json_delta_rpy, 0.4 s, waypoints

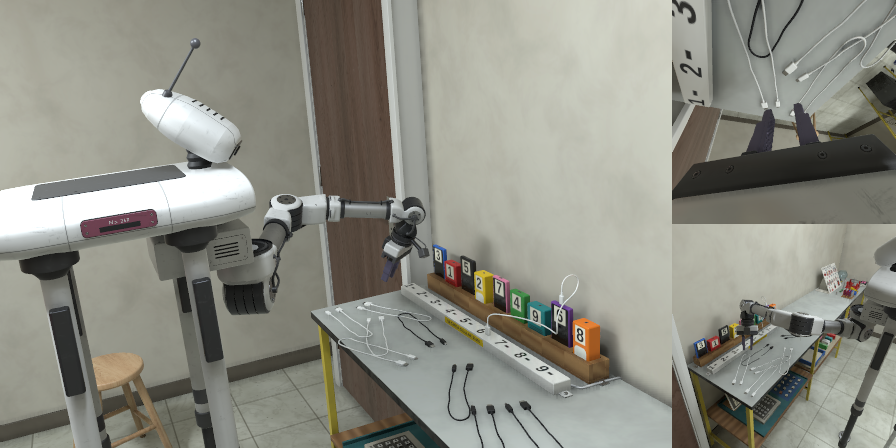R 723 303 139, -26 34 -90, -79 -62 0, 28. Base. Camera -58 -1470 822, 32 91 -26, 93 -36 -10

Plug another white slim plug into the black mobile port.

{"arm": {"position": {"x": -36.5, "y": 101.3, "z": -49.9}, "rotation": {"roll": 12.2, "pitch": 9.1, "yaw": -9.8}}, "base": {"forward": -0.1, "left": -0.1, "turn_left": 0.0}}
